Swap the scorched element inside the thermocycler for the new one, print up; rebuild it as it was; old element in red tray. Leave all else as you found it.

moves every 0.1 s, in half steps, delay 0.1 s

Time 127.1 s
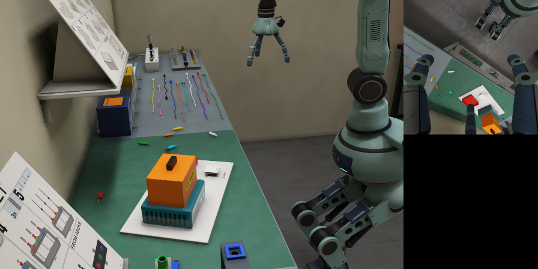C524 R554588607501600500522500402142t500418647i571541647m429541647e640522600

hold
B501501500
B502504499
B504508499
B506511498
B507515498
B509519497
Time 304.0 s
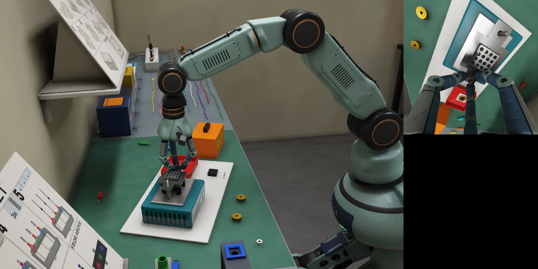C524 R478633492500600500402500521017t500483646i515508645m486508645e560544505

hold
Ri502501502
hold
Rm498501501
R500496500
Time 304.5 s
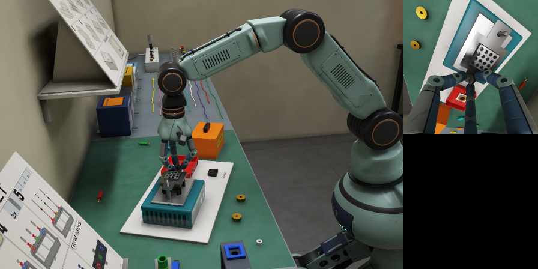C524 R478633492500600500402500521019t500483646i515508646m484508646e560544505

R500476500i503501501
R508460493t500499500i501500500m501500500
R531458472m500501500
R553472452t500498500
R566498443
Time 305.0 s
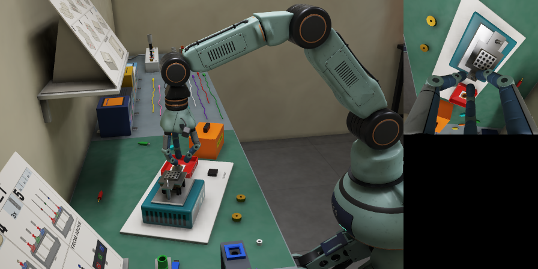C524 R482625488500600500402500521021t500482646i517509647m484509646e564541505

R566522441t500499501i500501500
R566536441
R567542439500502500500
R566542441
R566540441
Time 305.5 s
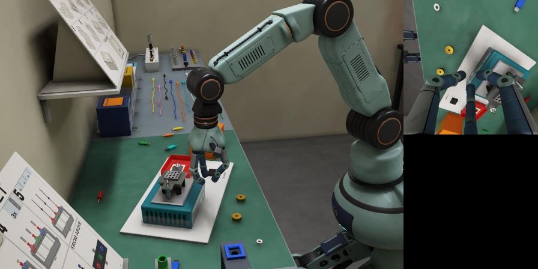C524 R501633471499600501402499522023t500481647i517510647m483510646e575535501

R566542441
R564542440
R564542440
R566540441
R563538444
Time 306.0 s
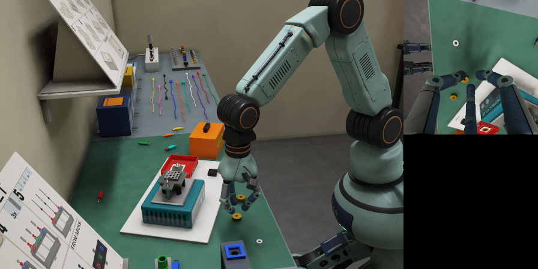C524 R520644455499600501402499522023t500481647i517510647m483510646e579533497

R556536451
R538532465
R518524483
R508516493
R505508497
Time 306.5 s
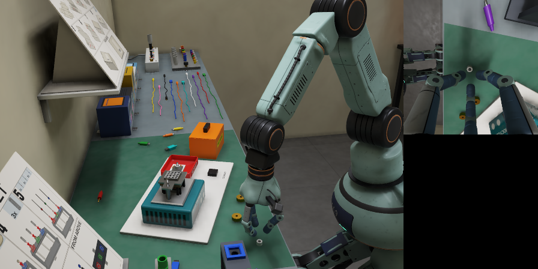C524 R531653446500600501403499522023t500481647i517510647m483510646e579534492

hold
hold
hold
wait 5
R500522498
R500542498
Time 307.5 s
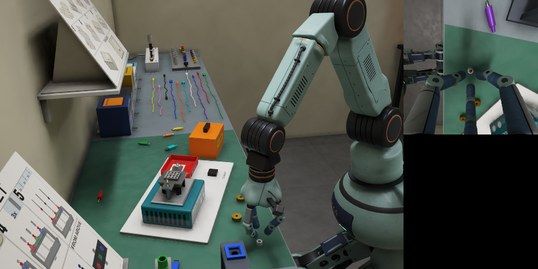C524 R531654445500600500402499522023t500481647i517510647m483510646e579534492

R500544500
R500532502
R500516500
R500506500
Rt500505500i496497500m504498500
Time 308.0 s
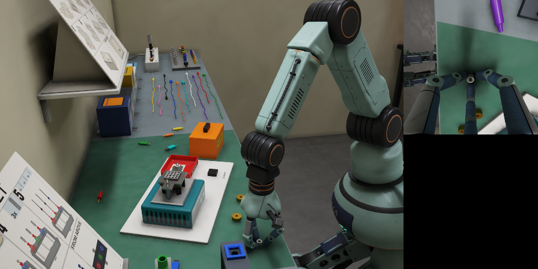C524 R531662445500600500402500522022t500482647i517510647m483510646e575537488

hold
Rt500505500i496497500
Rt500504500i496497500m504498500
Ri496498500m504498500
Rt500503499i496498498m504498498
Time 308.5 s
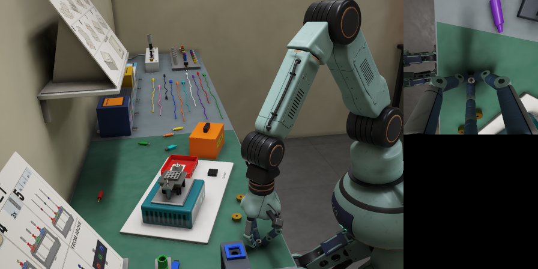C524 R531662445500600500402500522012t500487646i513507647m488507647e575537488

Rt500505497i492496496m507496496
Rt500508496i489494494m510494494
R500498502i490495494
R500488502
R500480500
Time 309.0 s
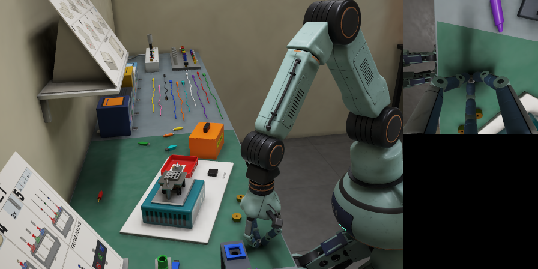C524 R531661445500600500402500522009t500489646i511506646m489506646e575537488

R502476500
R500482500
hold
hold
hold
R493482503
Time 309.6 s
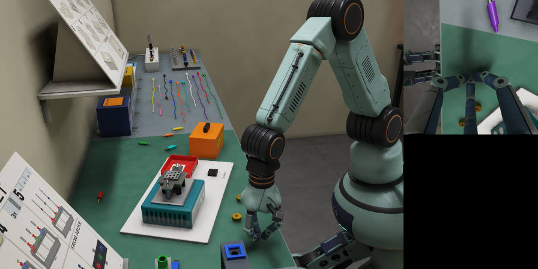C524 R531657445500600500402500522009t500489646i511506646m489506646e577536490

R480462508
R457456519
R436456529
R423454532
R421454534
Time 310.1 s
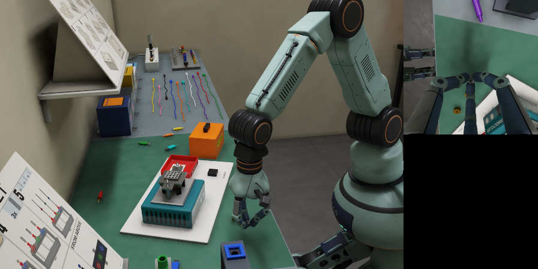C524 R522648449500600500402500522009t500489646i511506646m489506646e578535493

R423454534i492495496m510496495
R423454532
R421452532
R423454534
R423454534
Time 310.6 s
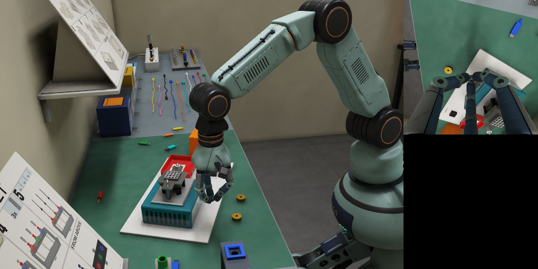C524 R500635458500600500402500522009t500489646i512506646m489507646e571538495

R423456532
R423468532
R423480532i490496495m508494495
R442496524
R464506515500498500500
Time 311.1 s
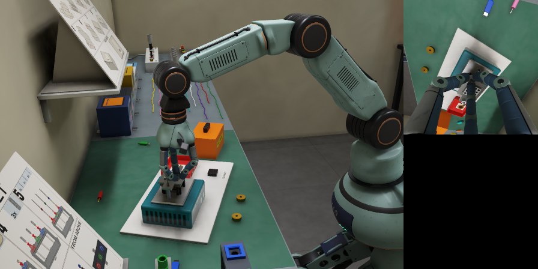C524 R479625467500600500403500522009t500489646i512506646m489507646e559547496

R482508508
R491504504
hold
hold
hold
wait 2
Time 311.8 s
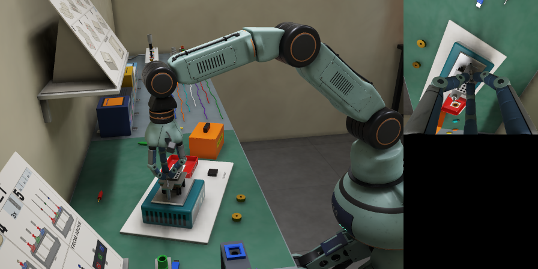C524 R473626469500600500402500521009t500489646i511507646m489506646e555551496

R500504500
R502506498
R502508498
R500506500
R500506500
R500508500i491494495m509496495
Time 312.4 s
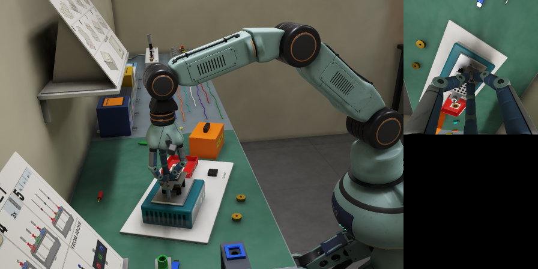C524 R474628469500600500402500521009t500489646i511507646m489506646e555551496

hold
hold
hold
R500510500
R500520500
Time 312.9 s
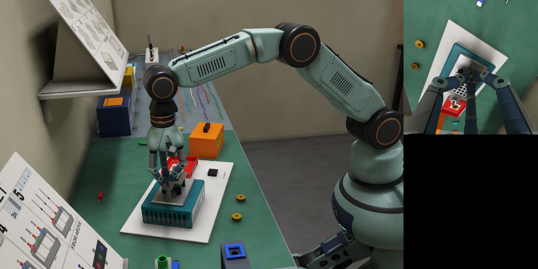C524 R474629469500600500402500521008t500489646i512506646m489507646e555551496

R500520500
R500514500t500505497i492497496m506496496
R500508500t500502499i497499499m502499499
R500504500t500499500i501500500m499501500
Rt500497500i503502500m498502500
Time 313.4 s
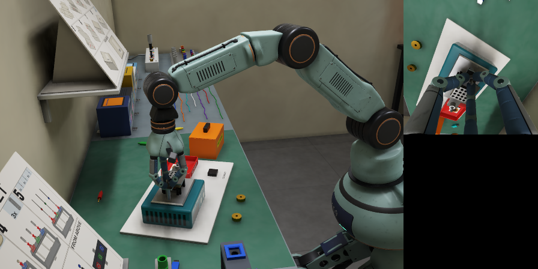C524 R474633469500600500402500521009t500489646i512506646m489507646e554552496

Rt500495500i505502500m497502500
hold
Ri504502501m497502500
R500498500m497502501
R500480500i503502501m497502501
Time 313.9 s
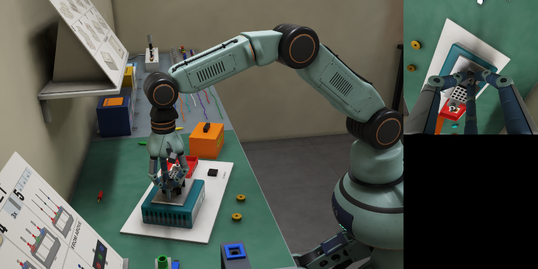C524 R474633469500600500402500521016t500484646i515507645m487509645e554552496

R505462503t500493501i507505501m494503501
R530458515t500487501i510506501m490505501
R556466526
R574486535
R582510538i502502500
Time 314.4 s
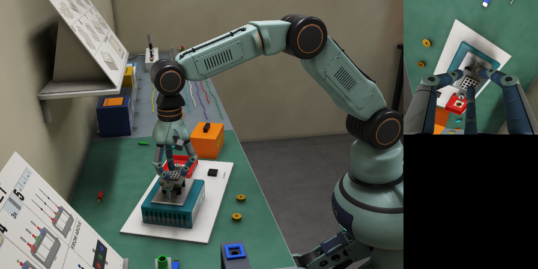C524 R480625472500600500402500521038t500473647i524513647m477514647e561545498

R582530538t500499500
R578542537m499500500
R576548535
R573550532
R570556534
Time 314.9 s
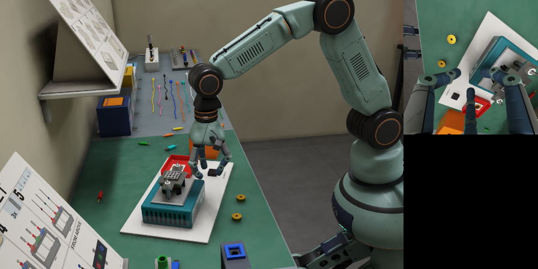C524 R502633483500600500402500521043t500470647i526515647m474515647e577533505

R567560533
R563560530
R558556527
R541544519
R522532511
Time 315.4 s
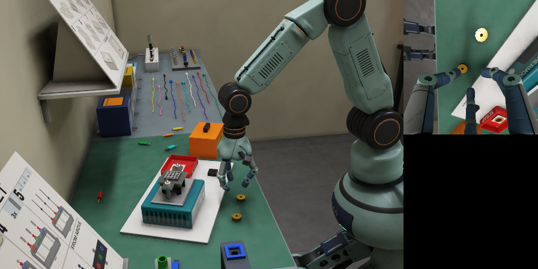C524 R520649491500600500402500521043t500470647i526515647m474515647e584529507

R509520504
R504510501
R502504500
hold
hold
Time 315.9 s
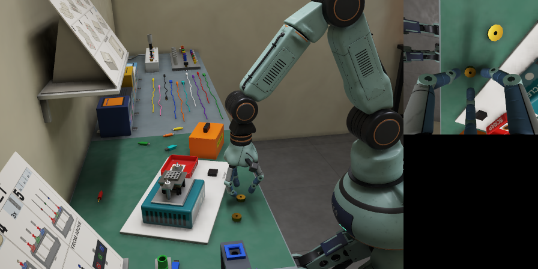C524 R523654493500600500402500521043t500470647i526515647m474515647e583530507

hold
hold
R502518500
R502536500
R500538500
R500530500
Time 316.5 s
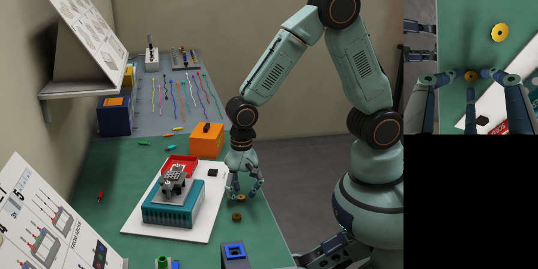C524 R523659493500600500402500521043t500470647i526515647m474515647e580531507

hold
R500504500
hold
Rt500512500i489494500m511494500
hold
Rt500511500
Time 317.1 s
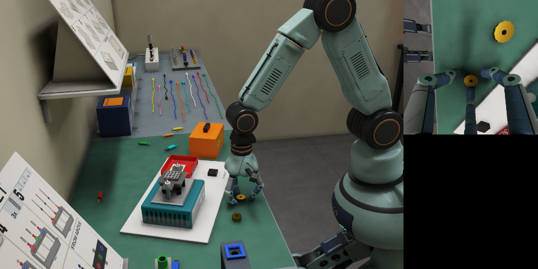C524 R523662493500600500402500521040t500472647i525514647m475514647e578532506

Rt500506497i492495496m508496496
Rt500511494i486492492m514492492
Rt500515492i481489488m519489489
R500494500i482489490m517490490
R500484500
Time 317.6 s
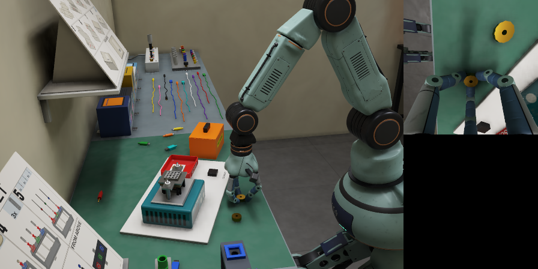C524 R524662493500600500402500521021t500482646i516510646m484509646e578532506

R500478500
R500478500
R500482500
hold
hold
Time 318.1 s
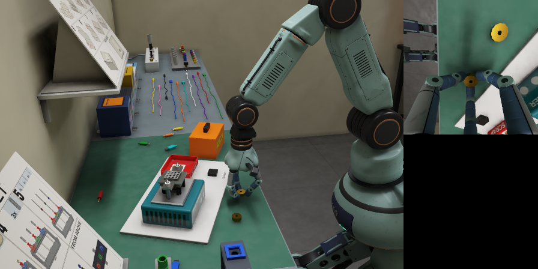C524 R524657493500600500402500521020t500482646i516510646m484508646e581530507

hold
R494486499502482500500
R488472499502458500500
R482466500500434500500
R475466501500416500500
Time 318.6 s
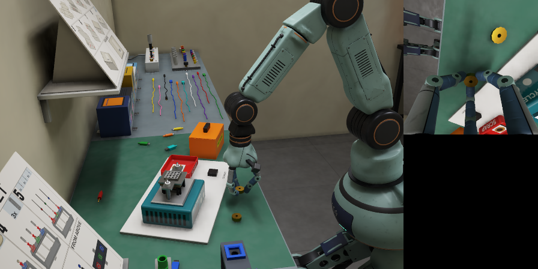C524 R522654493500600501400500506020t500482646i516510646m484508646e583530507

R466462499500406500500
R457458499500406498500
R451454500502406498500
R451456500502406500500
R453456500500404500500
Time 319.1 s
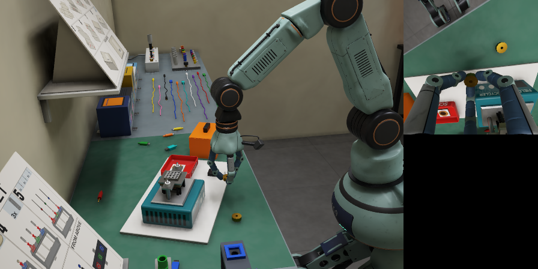C524 R512643493501600500430501429020t500482646i516510646m484508646e582530507

R451456500500404500500i484488491m518492491
R451458500500406500500
R451460498500406500500
R449462499500406500500
R445466498500406500500i482490490m515490491
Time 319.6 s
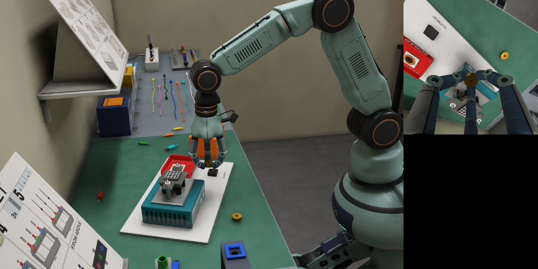C524 R499631492501600500512500401021t500482646i517508646m485509646e576533507

R443476500500406500500
R443484500502406502500
R451492500502410502500
R461498500500418500500
R469504499500440500500
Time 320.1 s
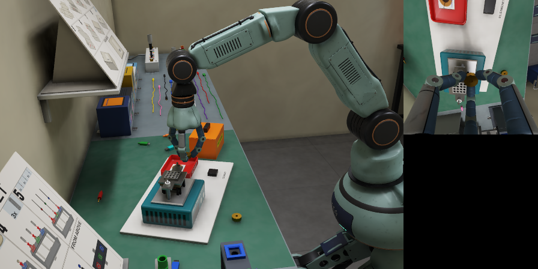C524 R484625492500600501584500446020t500482646i517509646m485509646e566539506

R476506499500460502500
R486504499500480502500
R494500501
hold
hold
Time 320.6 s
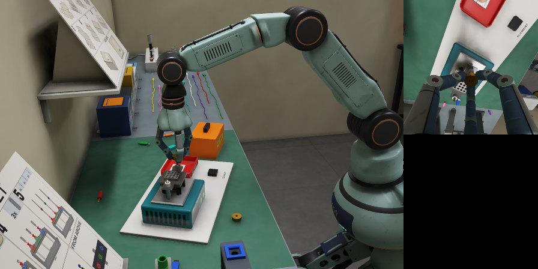C524 R478626492500600500597500477020t500482646i517509646m485509646e562543505

Ri481490489m515490491
R500500500
hold
hold
R498504500
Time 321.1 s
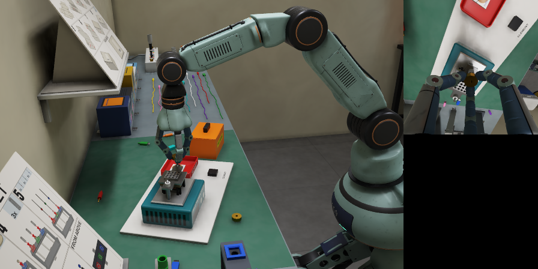C524 R478626492500600500597500476020t500482646i516510646m484508646e562543505

R498506498
R500508498i483489490m517491491
R500508500
R500508500
R500508500
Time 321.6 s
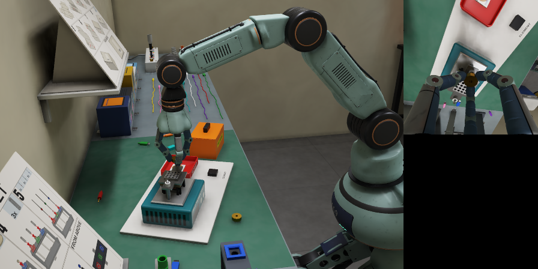C524 R478628491500600500597500476020t500482646i516509646m484509646e561543505

R500508500
R500510500
hold
hold
hold
R500502500500546500500t500512495i484489491m515491492
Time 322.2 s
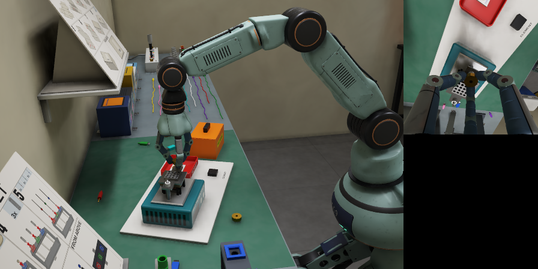C524 R478629491500600500597500476020t500482646i516509646m484509646e561544505

R500502500500592500500i485490491m514491492
R500502500500608500500t500511495i485491492m513492493
R500502500500610500500i486491492
R500502500500610500500t500511495m512492493
R500502500498610500500i486492493
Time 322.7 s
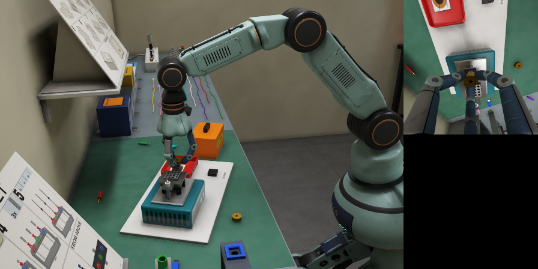C524 R478629491500600501555501417021t500482646i517509646m484509646e561544505

R500502500498612502500m512492494
R500502500500610502500t500511495i487493493m512493494
R500502500500610500500i487492493
R500504500498608500500
R500502500498610500500
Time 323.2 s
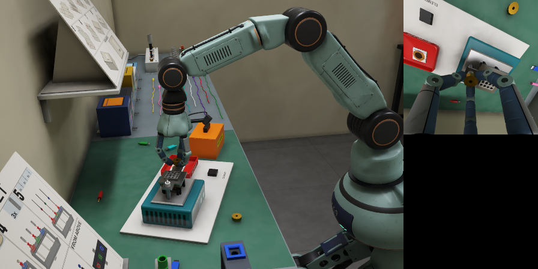C524 R478629492500600501457500410021t500481646i516509646m484509646e561544505

R500502500500610500500
R500504500500610500500
R500502500498610502500
R500502500498610502500
R498502500500608500500
